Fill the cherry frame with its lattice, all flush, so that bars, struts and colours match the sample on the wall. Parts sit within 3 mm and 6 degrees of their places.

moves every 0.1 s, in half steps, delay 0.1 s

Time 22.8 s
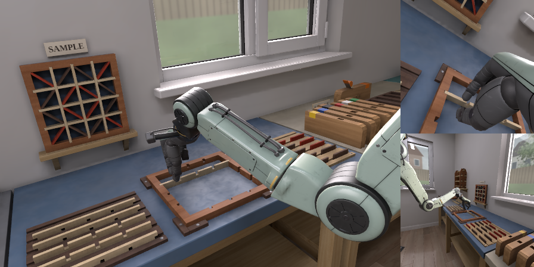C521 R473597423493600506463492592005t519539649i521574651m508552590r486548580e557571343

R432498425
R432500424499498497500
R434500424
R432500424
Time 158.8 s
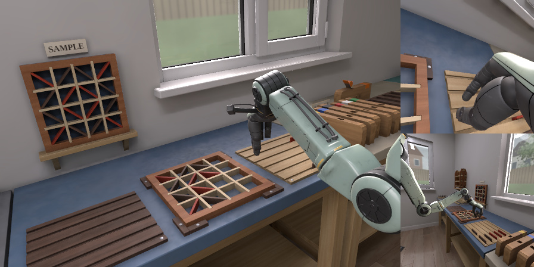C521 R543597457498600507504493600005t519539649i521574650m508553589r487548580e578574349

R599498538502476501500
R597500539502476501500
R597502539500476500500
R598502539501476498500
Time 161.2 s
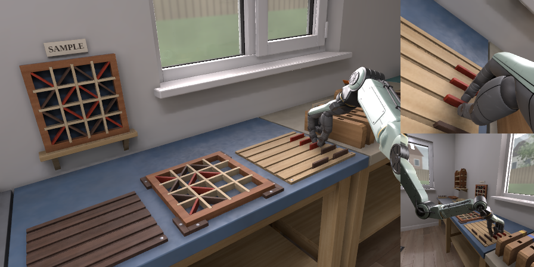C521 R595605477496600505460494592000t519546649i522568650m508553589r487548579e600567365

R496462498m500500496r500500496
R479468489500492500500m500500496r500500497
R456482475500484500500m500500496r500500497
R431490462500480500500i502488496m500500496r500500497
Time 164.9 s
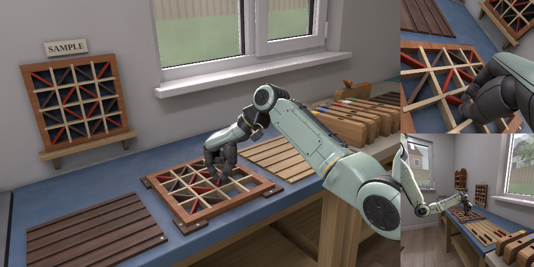C521 R507604428493600502408493538000t519547649i522568650m508554576r487551567e577575346

R502518501
hold
hold
R500504500t503511496r499501500
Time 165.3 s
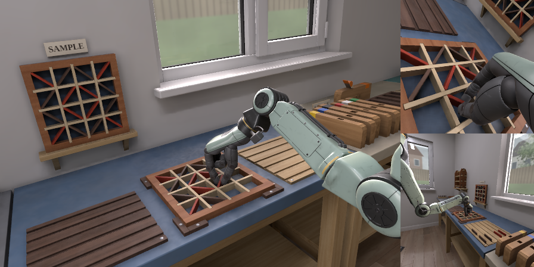C521 R507607428493600499408494538000t519547649i522568650m508554576r487551567e577575347

hold
Rt502508497i501491497r500501500
R500502500t500503499i500497499r501500500
Rt499500500i500501500r501499500
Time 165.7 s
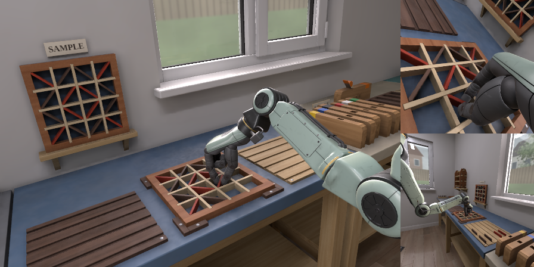C521 R507607428493600499408494538000t520546648i522568650m508554576r486552567e577575347

hold
Rt500499500i500501500
Ri500501500
Rt501497500i500503500
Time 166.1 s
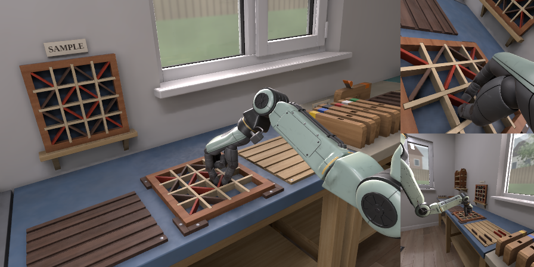C521 R507607428493600499408494538000t519545649i522570650m508554576r487551567e577575347

Rt501493500i499506500m500499503r500499504
R500498500i499505500m500499504r500499506
R500492500t500496500i500502500m500499509r500497508
R500484500i500499500m500500506r500499507
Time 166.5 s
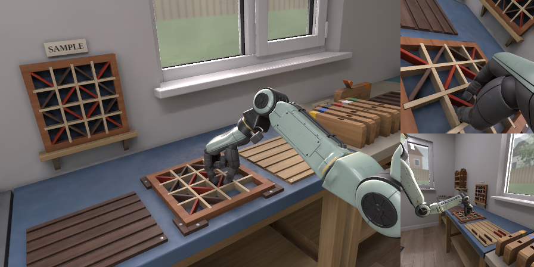C521 R507607428493600499408494538006t520539649i521575650m508553580r487550572e577575347

R500476500i500499500m499501505r500499506
R504470502500502500500m500500503
R526470506500510500500m500500503
R551474513500518500500
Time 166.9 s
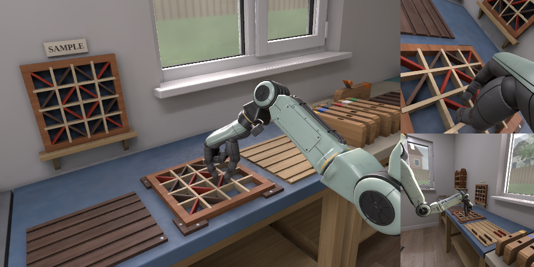C521 R510601429493600499409494541006t520538649i521574650m508553587r487548579e577574347

R577480517500526500500m500500502
R597486522500528500500
R605490523500528500500m500499502r500500501
R607494524501530498500
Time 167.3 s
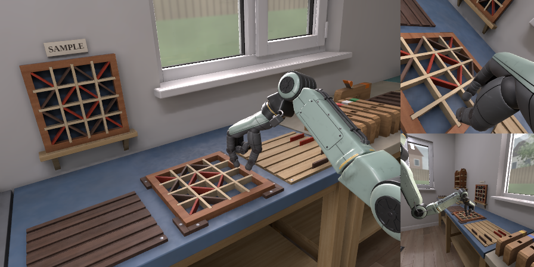C521 R527597433493600501418493557006t520538649i521574650m508553589r487548579e582576344

R605496525501530498500
R605498525499530497500
R606500525499530497500
R607502524501530498500
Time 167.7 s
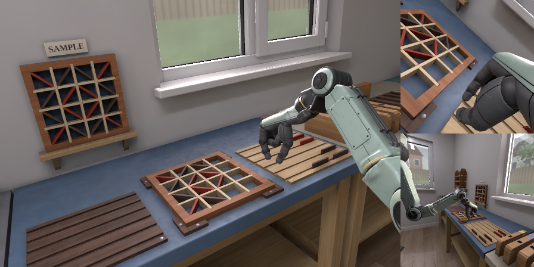C521 R550596438493600502433494574005t520538649i521574650m508552590r487548580e588578340

R605504523501530498500
R605506525502528496500
R596510523502528496500
R585514521499524497500
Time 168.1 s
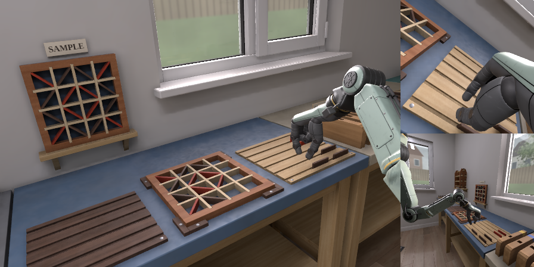C521 R574597443495600504451494587005t520538649i521574650m508552590r487548580e592578339

R559514514499516497500
R534514508501508498500
R516508504
R504502502
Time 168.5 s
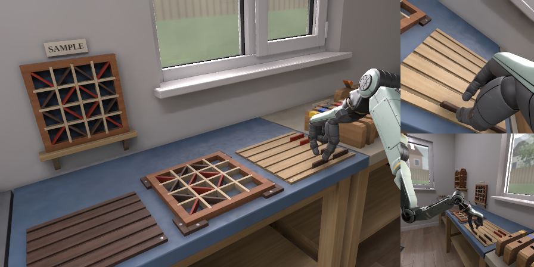C521 R585600445495600504461494592005t520538649i521574650m508552590r487548580e595578338

hold
hold
R500514500
R501526498t500501500i500498500
R501526498t500505500i501495500
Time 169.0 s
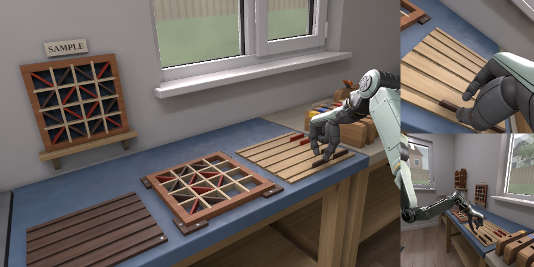C521 R586602446496600504460494592005t520538649i521574650m508552590r487548580e595578338

R500520500
Rt500504500i501495500
Rt500504500i500495500
R500502500t500504500i500495500
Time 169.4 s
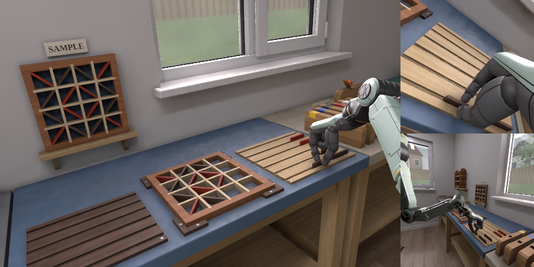C521 R586606446496600504460494592000t520543649i522569650m508552590r487548580e594578337

R500500500t500502500
R500492500t500504498i501495498m500500499r500500499
R500482500t501509497i502491496m500500496r500500497
R500470500t501513495i502488495r500500496
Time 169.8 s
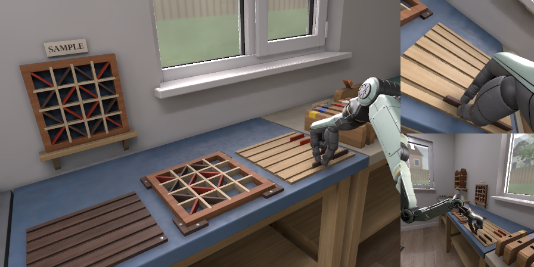C521 R586605446496600504460494592000t520544649i522566651m508552590r487548580e594578337

R496462498m500500496r500500496
R478468491500490500500m500500496r500500496
R454478481500480500500m500500496r500500497
R428488470500474500500m500500496r500500497
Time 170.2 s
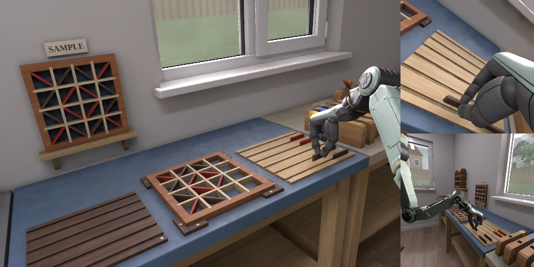C521 R584598445496600505458494590000t519545648i522566650m508552584r487548575e594578339

R410492462500472500500m500500496r500501497
R405496458500472500500
R405498458499470502500m500500496r500501497
R404500460499470502500
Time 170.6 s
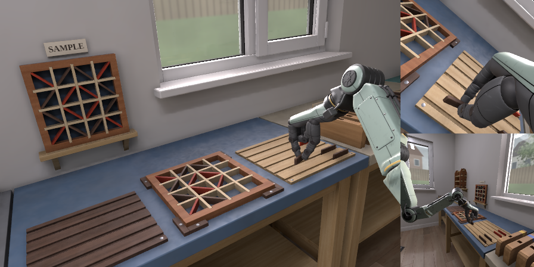C521 R565596437496600504440494580000t519545648i522565650m508553579r487549571e591579336

R404502460499470502500m500501497r499501498
R402504459497470501500
R402504459497470501500m500501499r500502499
R404506460499470502500
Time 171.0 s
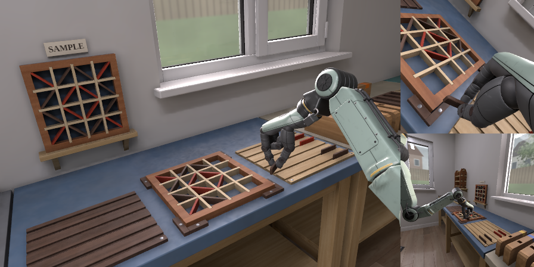C521 R541597427495600502422495562000t519545648i522565650m508554576r486550569e587579335

R406508460498472504500
R412510463498474504500
R423512467499476502500
R447514477499484502500
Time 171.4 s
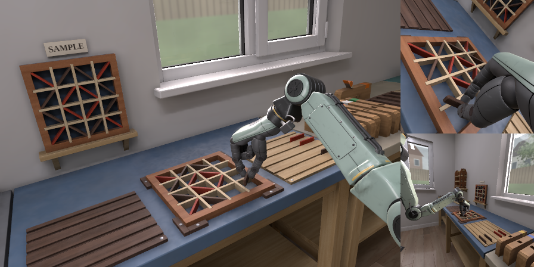C521 R523598419494600500411495546000t519545648i522565650m508554576r487551568e584578336

R468512489501492503500
R484506496
R496502498
hold
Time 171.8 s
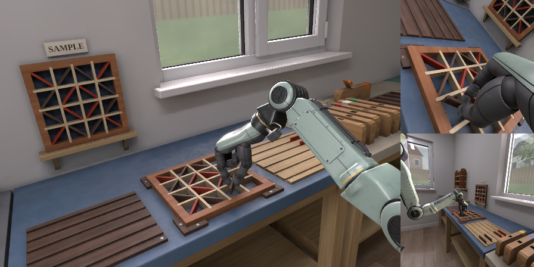C521 R514601416494600500408494539000t519545648i522565650m508554576r487551568e582578336

hold
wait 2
R502500501
hold
hold
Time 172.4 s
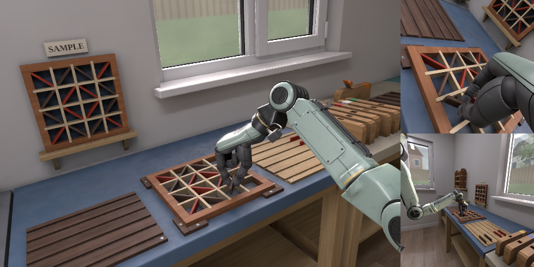C521 R515601416493600500408494539000t519545648i522565650m508554576r487551568e582578336

hold
R499502497506500496500
R499504497511500494500
R500506496513500495500
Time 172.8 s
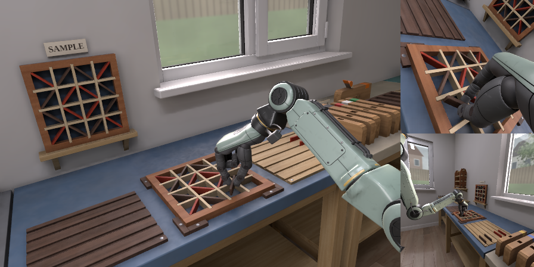C521 R515601416495600503408494539000t519545648i522565650m508554576r487551568e582578336

R500506496510500496500
R498504495
R498504495500500500500
R499504497495500502500
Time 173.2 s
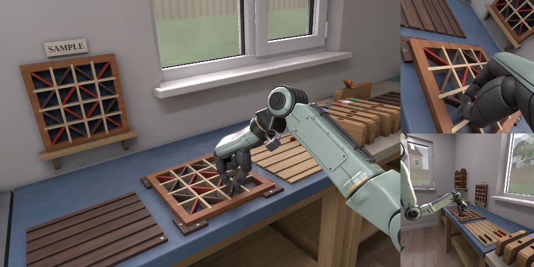C521 R515602415498600509408494538000t519545648i522566650m508554576r487551568e583579332

R500506500490500502500
R500512504488500503500
R502518505488500503500
R503520503
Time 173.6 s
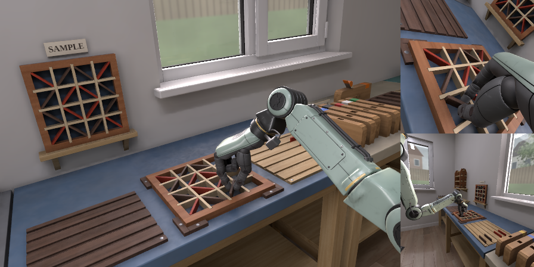C521 R514604415495600502408495539000t519545648i522566650m508554576r487551568e582579334

R499516502497500501500
R500510500
hold
hold
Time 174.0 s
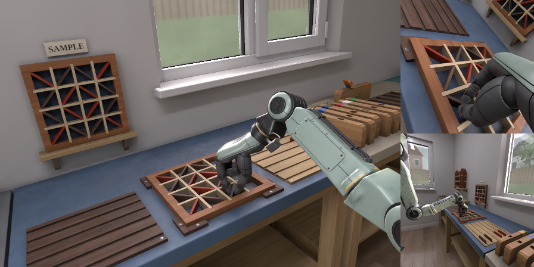C521 R515607415495600499408495539000t519545648i522566650m508554576r487551568e582578335

Rt502509498i502491497
R501500498t501503499i501497499
Rt500499500i500501500
hold
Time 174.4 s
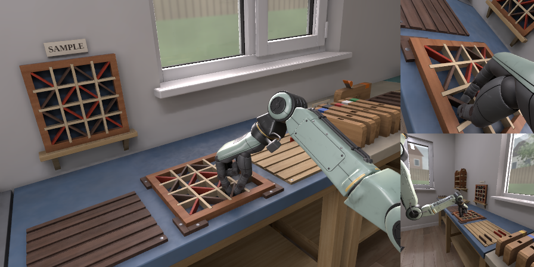C521 R515607415495600499408495539000t519544648i522567650m508554576r487551568e582579335

Rt500499500
Rt500499500i500501500
Rt500497500i499503500
Rt500496500i499504500
R500492500t500497500i499504500m500500501r500499501
